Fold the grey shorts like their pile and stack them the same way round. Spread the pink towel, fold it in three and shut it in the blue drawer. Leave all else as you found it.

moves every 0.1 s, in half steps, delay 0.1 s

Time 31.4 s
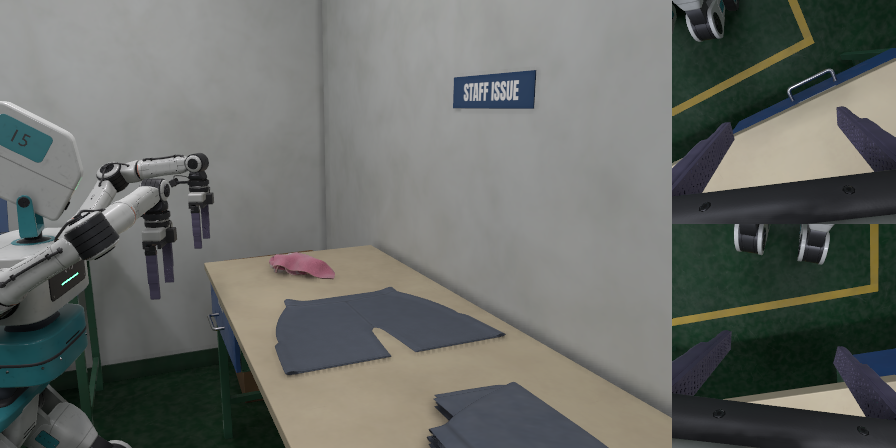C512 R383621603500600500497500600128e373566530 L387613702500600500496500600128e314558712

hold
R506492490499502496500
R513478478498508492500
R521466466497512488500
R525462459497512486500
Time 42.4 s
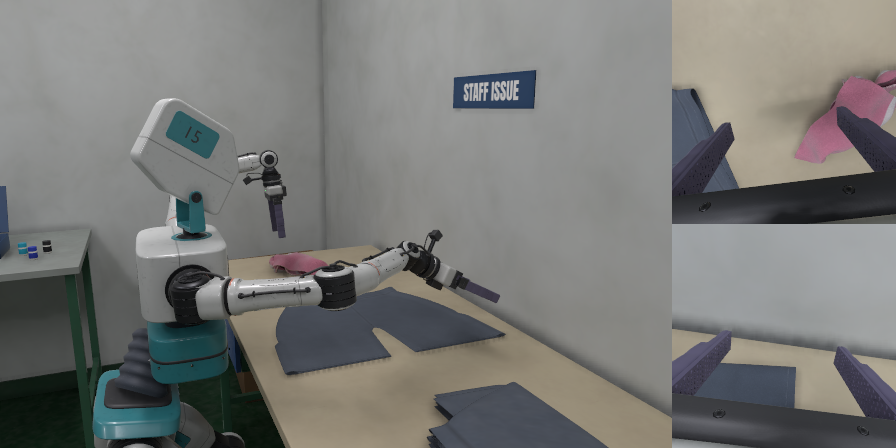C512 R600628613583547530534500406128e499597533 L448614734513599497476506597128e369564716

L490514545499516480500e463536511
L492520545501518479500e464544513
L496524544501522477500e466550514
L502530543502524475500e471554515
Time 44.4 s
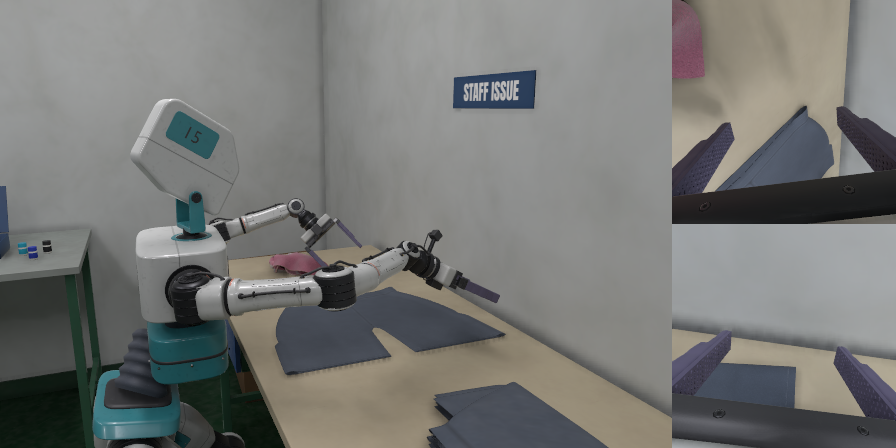C512 R600628614583547530534500406128e499597533 L515639727566570473573432505128e399610727

L570504438549544501500e581464479
R500500500e500498500 L560496449552540502500e576452474
Re500506500 L552484461554538504500e569444471
L546476469554534504500e560442467
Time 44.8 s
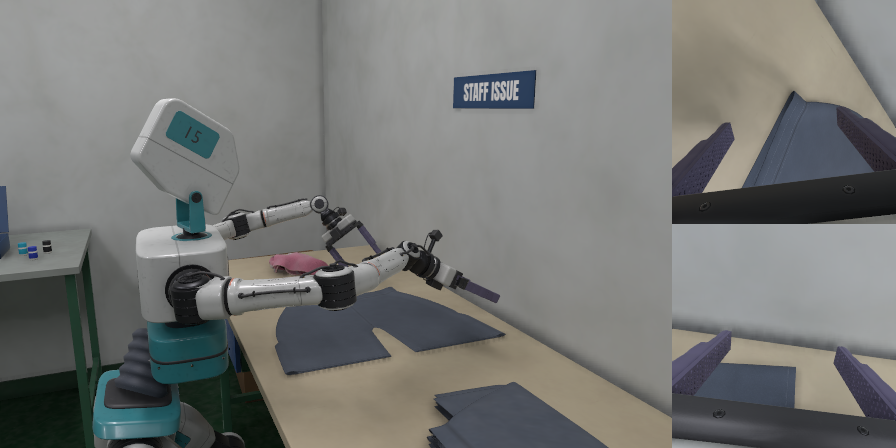C512 R600628614583547530534500406128e499597533 L527639716558579481569440460128e413603723

L541472474552532504500e555444464
L537470475548530505500e549448462
L533474474544528504500e540448462
L528482471540526505500e534456463
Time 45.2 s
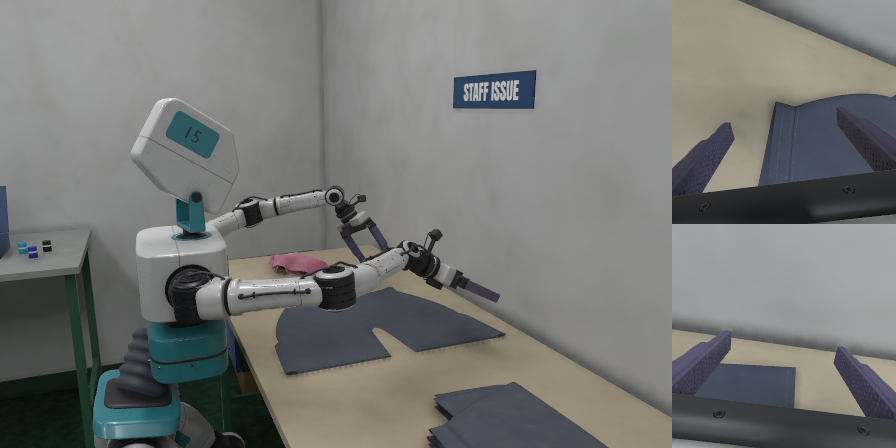C512 R600628613583547530534500406128e499598533 L537632709552585502554469422128e428588712

L524484470534524506500e531466464
L519488469530522505500e525468467
L514494472526518504500e518470471
L511496477519514504500e515480476
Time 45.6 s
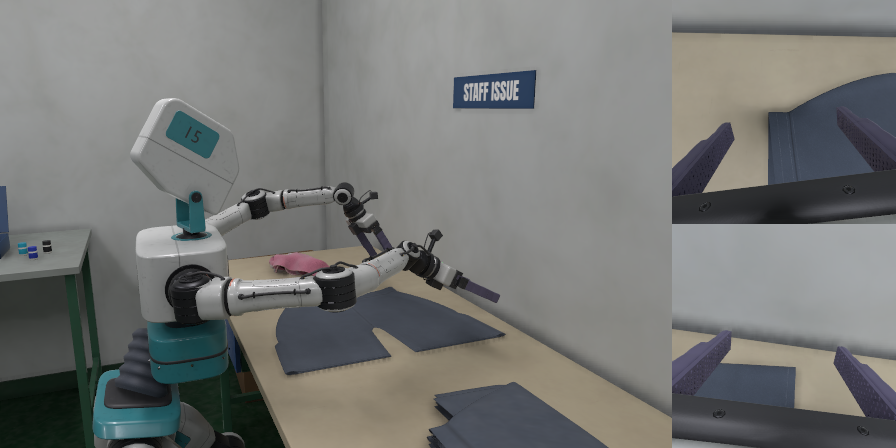C512 R600628613583547530534500406128e499598533 L541630702550585514540491409128e434580705

L508498484515512503500e512488483
L506498490511508502500e507490488
L503498493504504501500
L501500498
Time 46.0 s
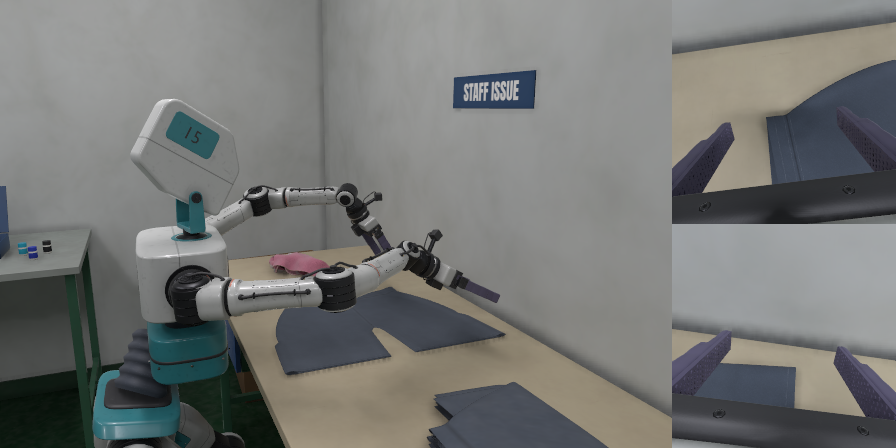C512 R600628613583547530534500406128e499598533 L543629700550585518535500406128e436578702

L502500500500500500500
hold
hold
R507514503500500500460 L502514501500500500460
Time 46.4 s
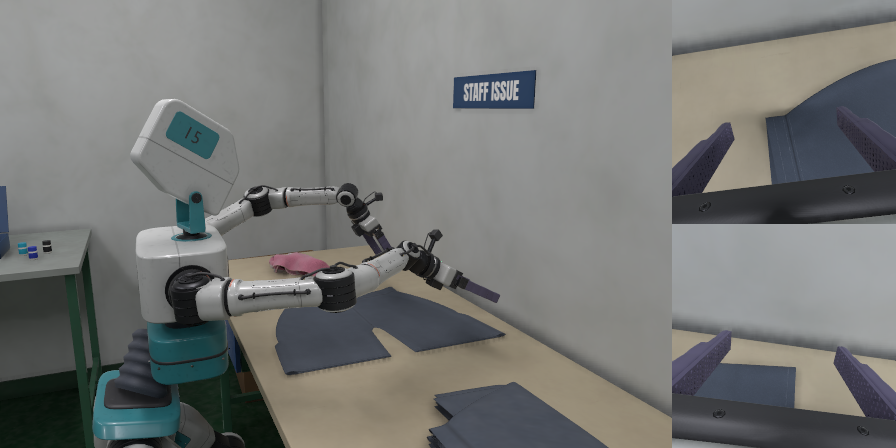C512 R600628613583547530534500406128e499598533 L543629700550585518535500406128e436578702

R513528503500500500460 L507528504500500500460
R516538507500500500460 L510538508500500500460
R518542506 L512542507
R520546506500500500460 L512546507500500500460
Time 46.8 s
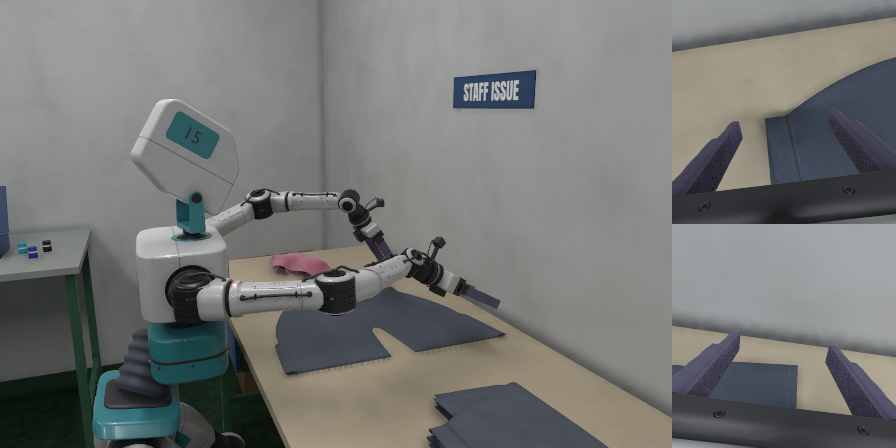C512 R603634614583547530534500406096e499600535 L545635701550585518535500406096e437581702

R522548507500500500460 L514548509500500500460
R522548507500500500475 L512550509500500500469
R522550507 L512548509e509520496
R522546505 L512546507e511516493
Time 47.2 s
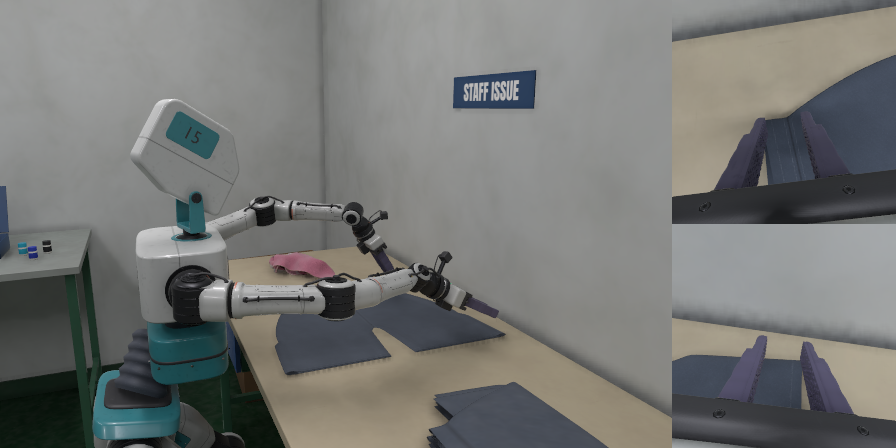C512 R608647616583547530534500406043e499608543 L548648703549585518534500406043e440588701

R520542506 L512542506
R516538507 L512536506
R514530505 L510532506
R508516500 L505518503
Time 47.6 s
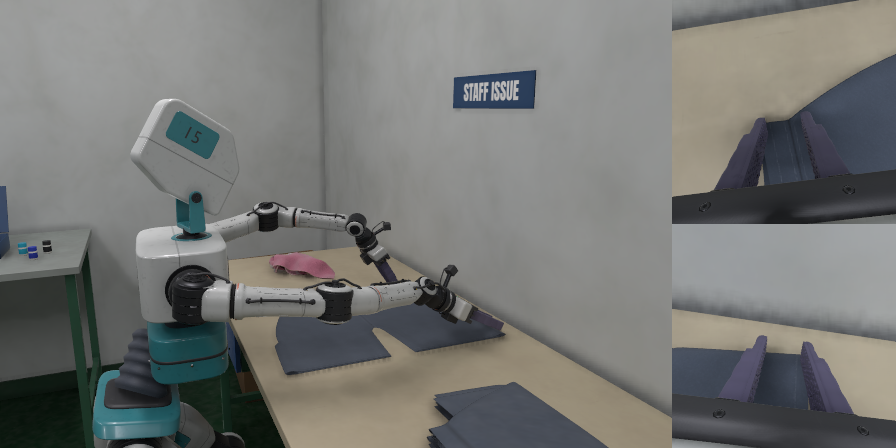C512 R612655617583547530534500406043e498613551 L550656704549585518534500406043e442592699

R502504500
hold
hold
R500504500 L500502502
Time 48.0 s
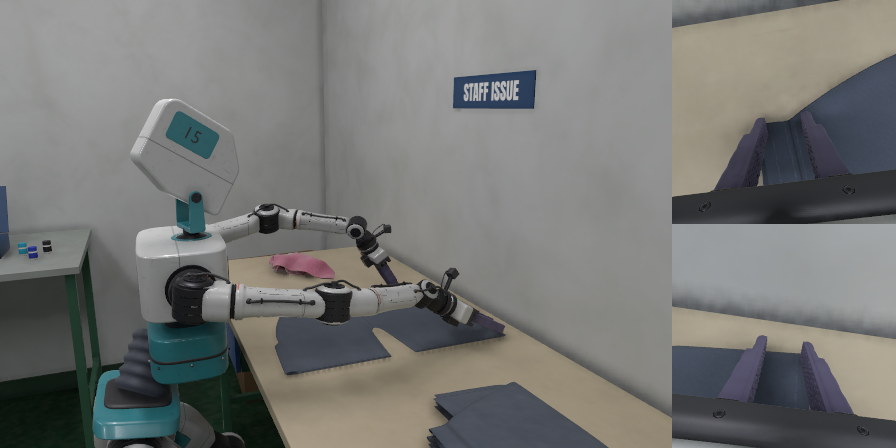C512 R612656617583547530534500406043e497613552 L550657704550585518534500406043e443593699

R500506500 L500506500
R500510502 L500510500
R500510502 L500512500
R500510500 L500510500
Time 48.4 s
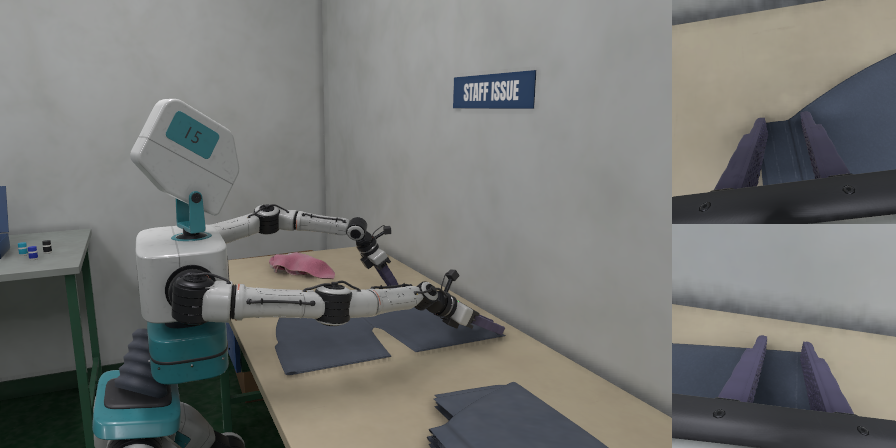C512 R613657618583547530534500406042e497614553 L551658705550585518534500406043e443593700

R500510500 L500512500
R500510500
hold
hold
